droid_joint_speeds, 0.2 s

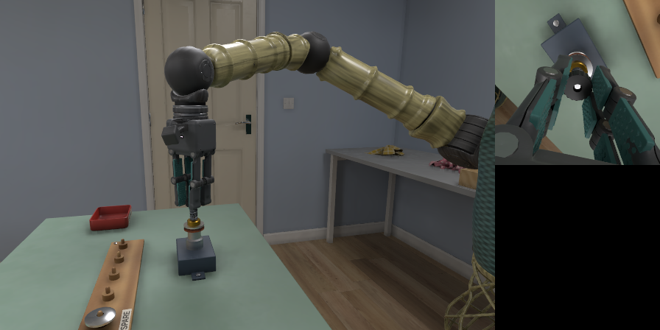R joints 124 25 52 79 124 77 1, 866 -133 137, 0 -1 -100, 63 -78 1, 24. Torso joints 507. Camera 931 462 313, -28 -94 -19, -96 28 0

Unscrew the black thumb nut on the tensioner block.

[-0.17, 0.12, 0.32, 0.00, -0.23, 0.16, -1.89, 0.87, 0.000]
